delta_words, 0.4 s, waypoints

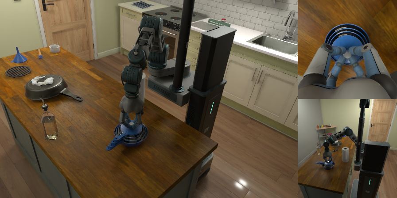R -43 736 870, 0 100 0, 65 0 -76, 17, tips 0 -18 156, 18 0 156, 0 18 156, -18 0 156. Base. Camera 818, 3 56 83, 100 -5 0

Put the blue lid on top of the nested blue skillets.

R up 1 open 8t500495500i505500500m500505500r495500500 B500500500
